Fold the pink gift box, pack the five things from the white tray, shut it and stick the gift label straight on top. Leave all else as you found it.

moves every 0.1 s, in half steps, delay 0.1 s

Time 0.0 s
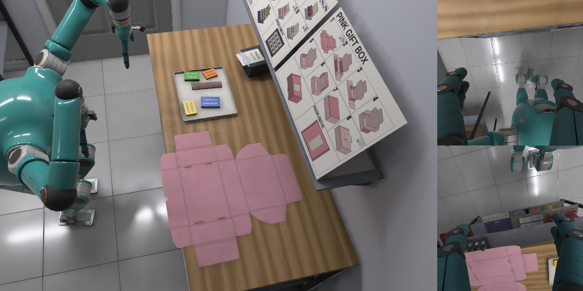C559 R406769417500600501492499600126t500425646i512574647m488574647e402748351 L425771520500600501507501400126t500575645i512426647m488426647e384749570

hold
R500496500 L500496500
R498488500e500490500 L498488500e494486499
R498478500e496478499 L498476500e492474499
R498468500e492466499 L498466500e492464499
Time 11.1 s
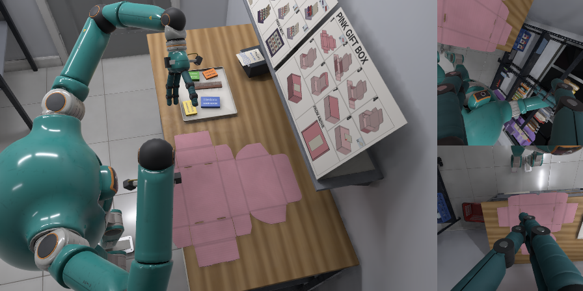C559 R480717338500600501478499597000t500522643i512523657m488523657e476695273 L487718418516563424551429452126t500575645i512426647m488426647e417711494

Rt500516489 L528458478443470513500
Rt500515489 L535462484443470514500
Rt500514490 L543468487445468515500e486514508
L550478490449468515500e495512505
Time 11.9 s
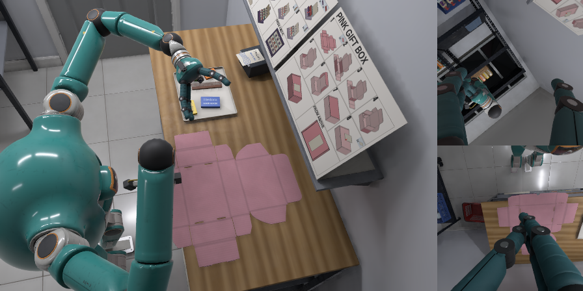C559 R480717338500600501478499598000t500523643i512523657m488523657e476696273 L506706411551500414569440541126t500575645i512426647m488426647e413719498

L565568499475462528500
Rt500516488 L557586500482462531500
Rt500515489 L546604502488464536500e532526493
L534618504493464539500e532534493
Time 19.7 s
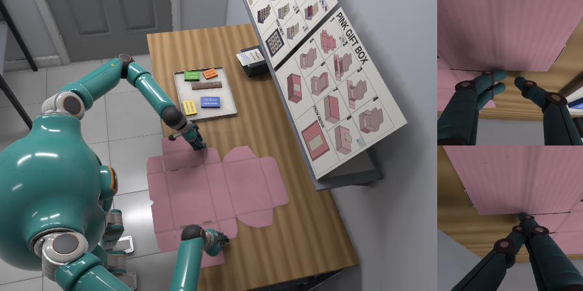C559 R526817336546588512477499597000t500522643i512522658m488522657e484739260 L502818444546588510478501598013t500515645i512486647m488485646e425766494

R484506497i500490499 L484508497
R494506499498502502500t500516488
hold
Rt500516489i500487498
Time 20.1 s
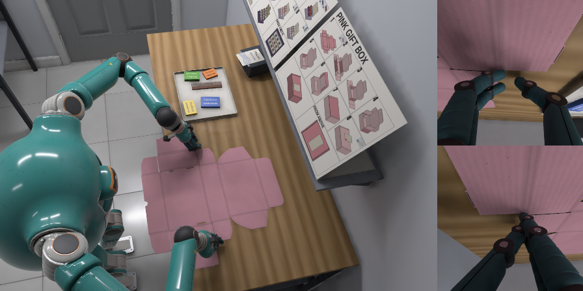C559 R522817335546588511478499598000t500522643i512523658m488522657e483738259 L498818443546588510478501597013t500515645i512486647m488485646e423765494

Lt500501500i500493502m500499500
R505494497500498502500t500517488 L499496508499498506500t500509500i500483501m500491500
R519478495502498502500t500515490i500489498 L506478521494494509500t500518500i500474500m500482500
R531468495506498503500t500516489i500490498 L509468520492486509500t500521500i500470499m500479500
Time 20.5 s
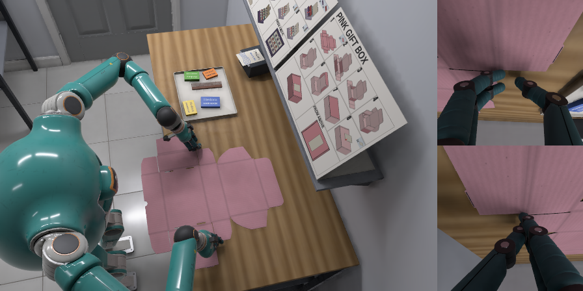C559 R522816334546588511478499598000t500523643i512523658m488522657e483738259 L498818444544589510477501597017t500517646i512482647m488484646e423765495

R531472497510496504500t500514490i500491499 L501478506490478510500t500516500i500486499m500484500
R531484497515496507500t500514490 L488494474487464514500i500498499
R531492497520496512500 L476500439485446516500
R533496496526496517500i500492499 L468502403483428517500i500504500
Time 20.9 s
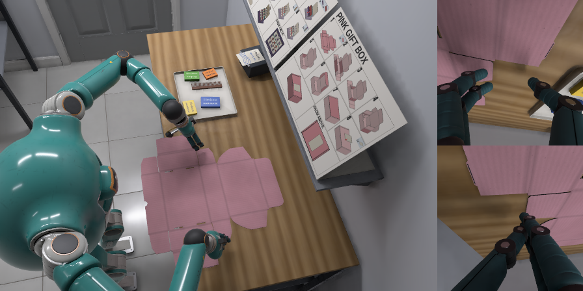C559 R528811334543589519476491597000t500523642i512524658m488522657e480735256 L497814444535593509460506591059t500538646i512458647m488464647e427764493

R535496498531496520500t500516488 L461502375480414519500
R535500496535494522500t500515490i500490499 L457502359481406517500
R535502498536494525500i500489499 L458500353481404517500
R535504500538494525500t500516489 L464500354481408515500e564536387
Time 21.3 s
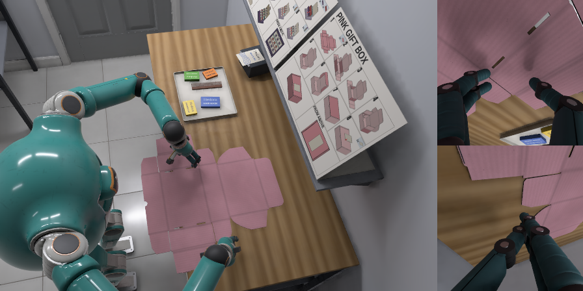C559 R536810334529587540476467591000t500523642i512524658m488522657e477735253 L489814418516598511414509550059t500539646i512462647m488463646e444776475

R532506501542494528500t500513491i500491499 L473498363483418513500e560494411
R532506503542494528500i500490499 L479498387486434510500e550476436
R528510505540494527500t500514490 L485500420488452508500e533478459
R523508506538494525500i500489499 L492506454493472505500e518484481
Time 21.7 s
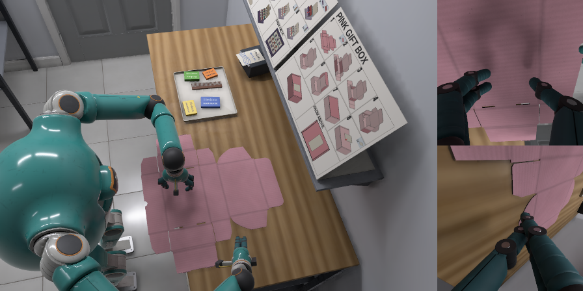C559 R543810334510575565482437576000t500523642i512525658m488522657e479745254 L482814389502600503400502490059t500539646i512462647m488463646e458778454

R521506508535496522500 L497516483e507490497
R517506507528496517500e514558535 L498522498498498500500e499494508
R513506506522496514500t500516488e509554532 L500524502e496496511
R507504505514498511500t500515490e506540525 L500518500499500496500e500490510
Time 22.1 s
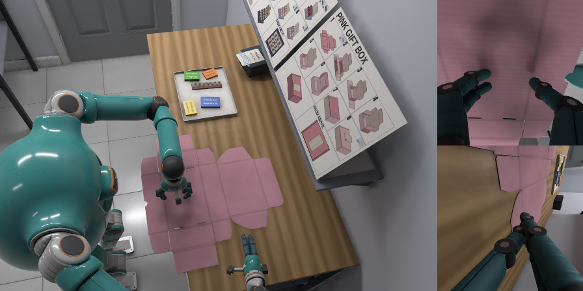C559 R547811336496557582492418556000t500523643i512524658m488522657e482758261 L480816383499600500403500478059t500539646i512462647m488463646e460775452

R503504505507500505500e502524514 L498510500502500486500e506476511
R501502504t500516489 L496500499506500479500e510466510
R499502506t500514490 L494500499506500475500e510472504
R498504510e499512504 L494502499507500473500
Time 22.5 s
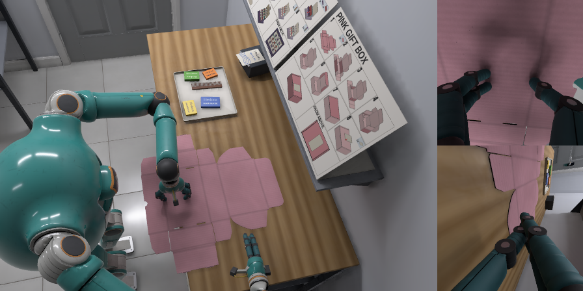C559 R548812337493550586496413550000t500523642i512524658m488522657e483764265 L480819383509600502403509478059t500539646i512462647m488463646e461770454

R498506512t500513491e497516504 L494502499504500474500
R494510521t500514490e499516506 L496502499504500478500e505494495
R491516539e502514511 L496502499506500479500e512478492
R486524558e505516517 L498502500505500483500e512476492
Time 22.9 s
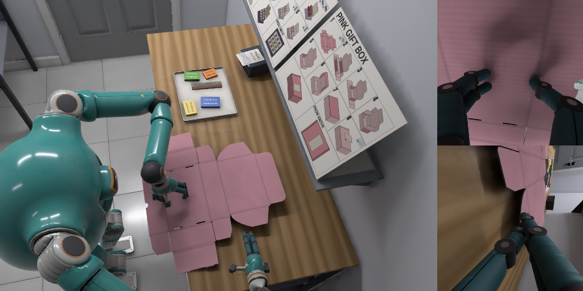C559 R548813340493550586496413550000t500523642i512524658m488522657e483767266 L479819382527596506406528478059t500539646i512462647m488463646e462768453

R484528570e506518521
R484524570t500516489
R485518562502500500500t500514490 Lt500499500
R488512557504500501500
